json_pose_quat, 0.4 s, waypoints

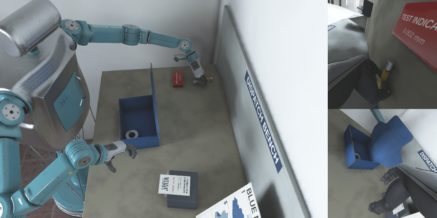R 446 -222 145, 17 -1 -99, 52 85 8, 67, tips 15 5 124, 21 88 125, 4 88 126. L 670 410 2, 47 21 -86, -41 91 0, 5, tips 18 -32 107, 18 -60 108, 6 -44 66. Base. Camera 744 -679 1046, -18 62 -76, 97 23 -3
{"right": {"position": [0.446, -0.222, 0.145], "rotation": [0.082, 0.272, 0.959, 0.020], "gripper": 0.067, "thumb": [0.015, 0.005, 0.124], "index": [0.021, 0.088, 0.125], "middle": [0.004, 0.088, 0.126]}, "left": {"position": [0.670, 0.410, 0.002], "rotation": [0.262, -0.201, 0.942, 0.055], "gripper": 0.005, "thumb": [0.018, -0.032, 0.107], "index": [0.018, -0.060, 0.108], "middle": [0.006, -0.044, 0.066]}, "base": [0.000, 0.000, 0.000]}

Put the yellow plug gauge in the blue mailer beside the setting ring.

{"right": {"thumb": [0.015, 0.005, 0.125]}, "left": {"position": [0.668, 0.408, 0.071], "rotation": [0.250, -0.199, 0.946, 0.054], "gripper": 0.000, "thumb": [0.018, -0.034, 0.105], "index": [0.019, -0.055, 0.106], "middle": [0.006, -0.045, 0.064]}}
